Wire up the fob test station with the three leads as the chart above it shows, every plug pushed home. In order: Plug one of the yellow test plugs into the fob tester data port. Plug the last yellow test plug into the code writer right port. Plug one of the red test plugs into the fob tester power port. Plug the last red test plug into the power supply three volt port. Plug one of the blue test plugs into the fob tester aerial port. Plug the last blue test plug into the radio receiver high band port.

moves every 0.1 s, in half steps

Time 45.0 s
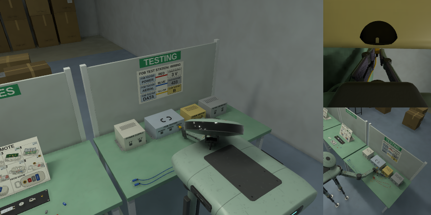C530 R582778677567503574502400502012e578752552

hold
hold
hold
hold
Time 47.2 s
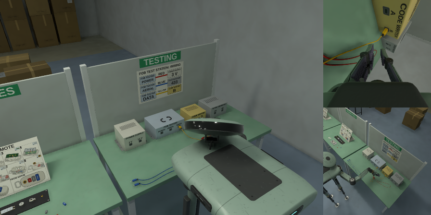C530 R580766647532553578487420559018e610722526

R507498471449464502500
R506494473450466500500
R506492473450466500500
R506494473448464501500
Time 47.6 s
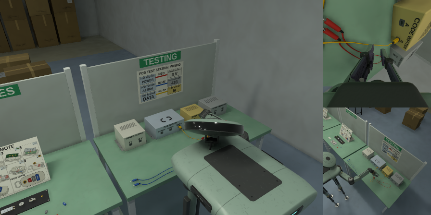C530 R582765641515578561470445578018e610714521

R506496473448464501500
R505498472449466499500
R503498470449464499500
R504500469450464500500
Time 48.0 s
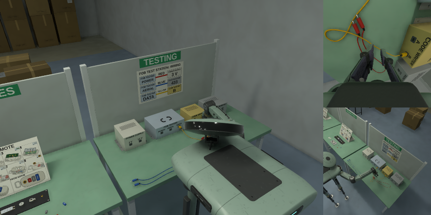C530 R583764635503595532449474582018e605714528

R504504469453468500500
R505506472460474499500
R502508474469480498500
R503508479477484498500
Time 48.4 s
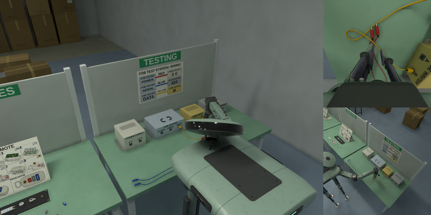C530 R583765629499600507435494576018e597717536

R504506484484490499500
R503504491490494499500
hold
hold
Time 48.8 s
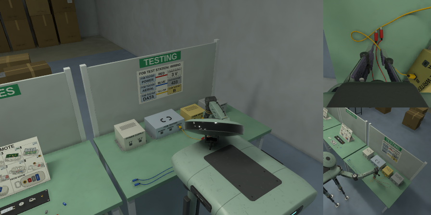C530 R584766628500600501432499573018e595718539

hold
R501500499
hold
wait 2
R494512492503500503500e516496485
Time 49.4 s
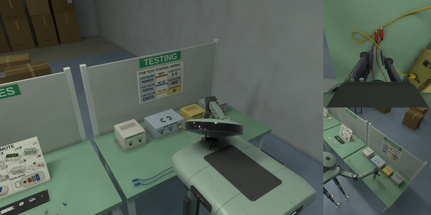C530 R584766628500600501432499574018e595717538

R488526483509500508500
R483536474513500512500
R479542470516500515500
R476546467516500518500
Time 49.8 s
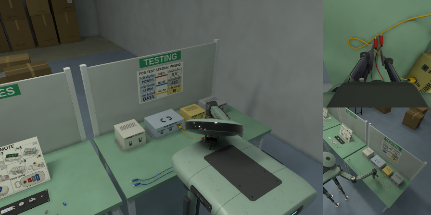C530 R581772623493599509433489573018e605720530

R476544470516500518500e556528443
R484542477512500514500
R491534489
R497528497
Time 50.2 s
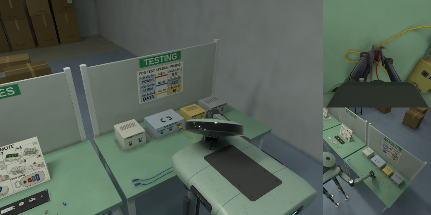C530 R577781618484597517434477571018e614725522

R500520500
R504512501
R507506507
R513502512
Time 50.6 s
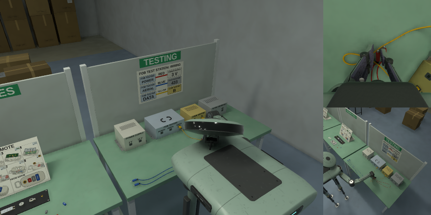C530 R578784619484597517434477572018e614727522

R518502516
R521500519
R521500519
R519500518e493500507
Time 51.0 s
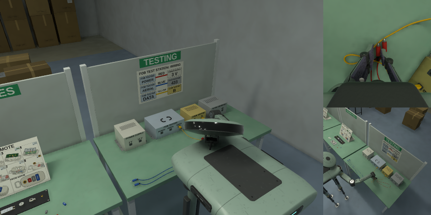C530 R582784623484597517434477571018e612728524

R518500516e492494509
R513500515493500490500
R508500512482500481500
R500502508475500477500
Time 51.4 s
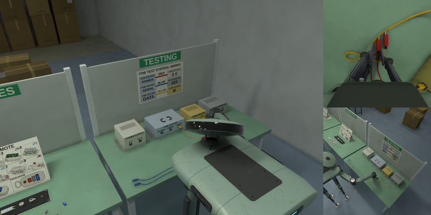C530 R585784625490599511433485573018e607726530

R497502506477500478500
R496502499484500485500
R493502493
R493502490500502497500
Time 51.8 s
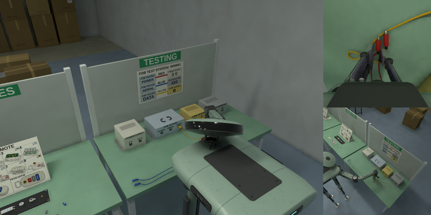C530 R584784625500600499432501574018e600725537

R491502492
R494504495
R497504497
hold
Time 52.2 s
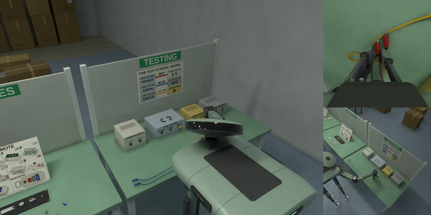C530 R583785624501600500433500574018e601725536

hold
hold
hold
hold
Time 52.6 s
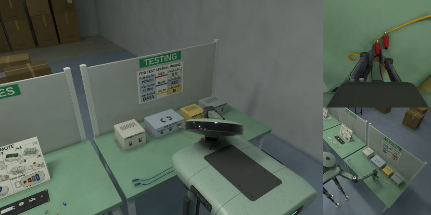C530 R582785624501600500433500574018e601725536

R500502500500500500491
R500502500500500500491
R500502500500500500492
R500502500500500500494
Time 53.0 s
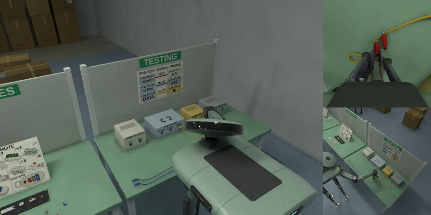C530 R582785624501600500433500574013e601725536

R500502500500500500494
R500502500500500500494
hold
hold
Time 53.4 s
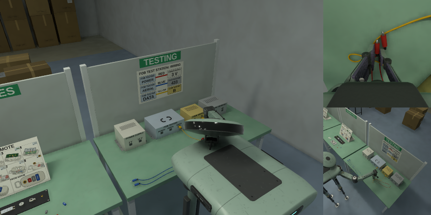C530 R582785624500600500433500574012e601725536

R500490500
R500478500
R494460500500502500500e492476500
R484448499500506500500e487468502
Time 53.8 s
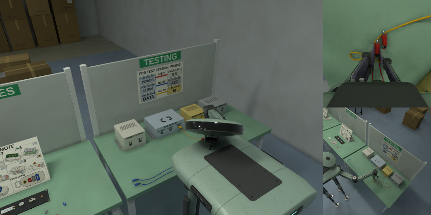C530 R582781624500600500433500574012e600723536

R463436496500516500500e483460501
R439436492500528500500
R417442489500542500500
R408454488497552500500
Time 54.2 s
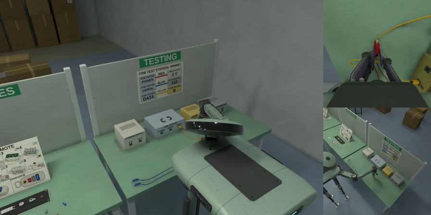C530 R571768623501600501448500586012e596715536

R406470487499558501500e469468510
R410482488500558500500
R419492488500560500500
R422496490499560501500e477502516
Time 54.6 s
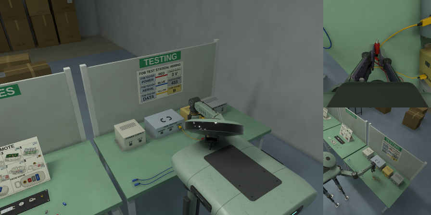C530 R552764620501600500487500599012e590710539

R422500490499560501500e478508518
R425500490500560500500e474500517
R420500489500562500500
R423500489500560500500e471508519
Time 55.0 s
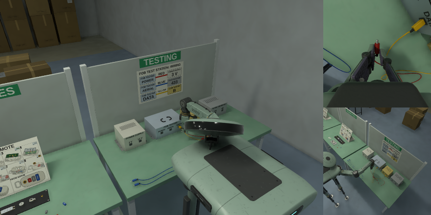C530 R536763618501600500530500595012e584710543

R419504488500560503500
R417508489501560501500
R408510488500560500500
R402516488500558500500e444494522
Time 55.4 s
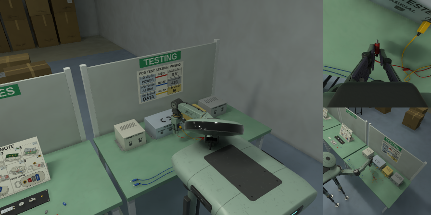C530 R518765616500600500568500574012e577711547

R409524492500548500500e444500522
R421528500501536501500e450508522
R442532512500520503500e458518521
R465532523499508501500
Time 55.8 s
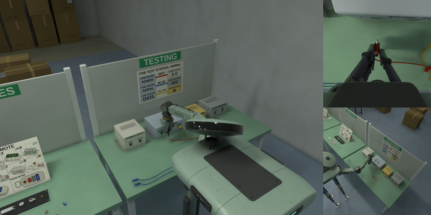C530 R502770616500600500585500553012e566712552

R481524523500502500500
R491514516
R496506507
hold
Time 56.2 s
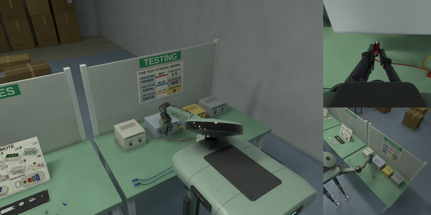C530 R500774619500600500585500553012e562715554

hold
hold
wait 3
R500498503
R497498506
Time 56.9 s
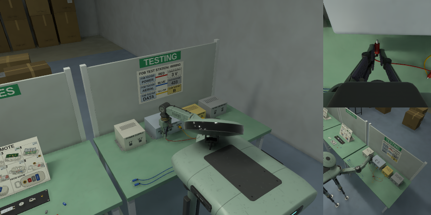C530 R500774620500600500585500553012e562715554

R495498509
R495500509
R496500510
R495500512501500501500
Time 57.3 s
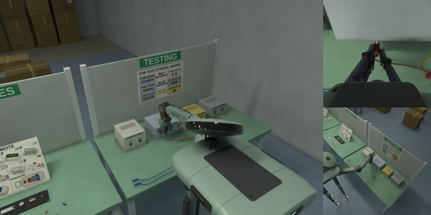C530 R499774622500600500585500553012e559716555

R493500510
R493500510
R495500509
R496500510
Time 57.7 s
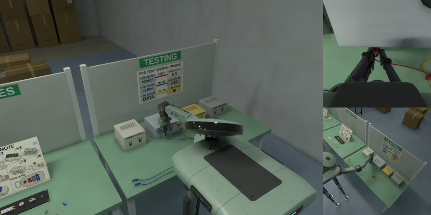C530 R497774624499600500585501553012e557717555

R493498510
R493498510
R493500510
R493498513503502500500
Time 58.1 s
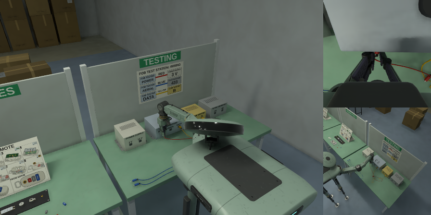C530 R496774625500600499585501553012e554718556

R492498514
R492498517
R492498517
R492498517
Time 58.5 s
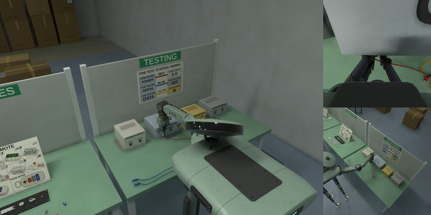C530 R496774626501600498585500553012e551719557

R501500501504500501500
hold
hold
hold
hold
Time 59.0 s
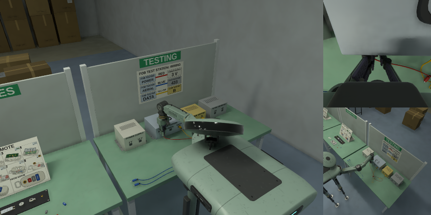C530 R495774626500600500585500553012e553718557

hold
R503498500
R504498498501502501500
hold
hold
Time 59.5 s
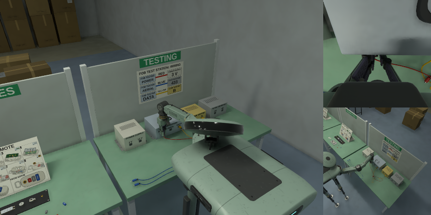C530 R496774626499600500585500552012e554718556

hold
R500500500500500500500
hold
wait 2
R501500499500500500515
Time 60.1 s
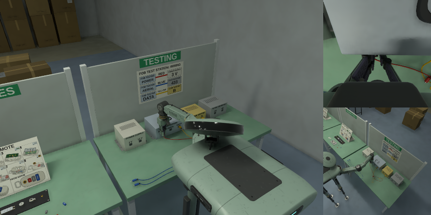C530 R496774626499600500585501553012e554718556

hold
hold
hold
hold
hold
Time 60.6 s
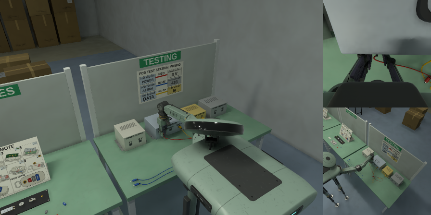C530 R496774626499600500585501553027e554718556

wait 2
R501488499
R505476494
R511460488
R515452481
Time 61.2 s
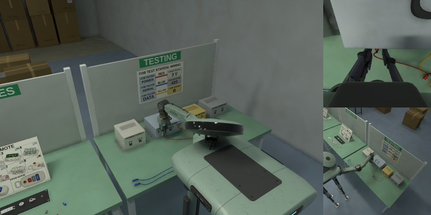C530 R497770625499600500585501553027e555716555

R530452476499490499500
R547466476499478499500e545474481
R565482486499462499500
R572498496500448500500
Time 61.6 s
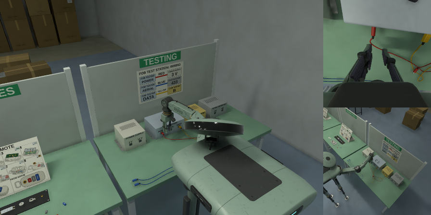C530 R506762620500600500576500565027e564711552

R569506502500442500500
R564506502499440499500e542506487
R558502502499440499500e535506489
R552500502500440500500e532506489
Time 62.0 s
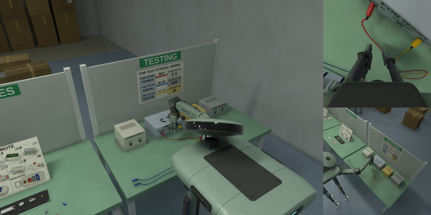C530 R519763620500600500543500590027e574713549

R551500501500440500500e532508489
R551500501500440500500e531510490
R548500501499442499500e526508489
R550502502499440499500e524506489
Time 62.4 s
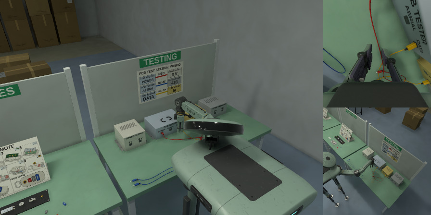C530 R530763621500600500501500600027e580715547

R548500501500440500500
R550498502500440500500
R548498501500440500500
R548500501500440500500e524506489
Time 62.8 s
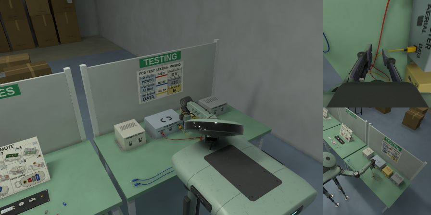C530 R540763621500600500460500592027e585717545

R550502500500440500500e525506488
R551500501500440500500e522504488
R551502501500440500500e522506488
R555502502501440499500e522506488
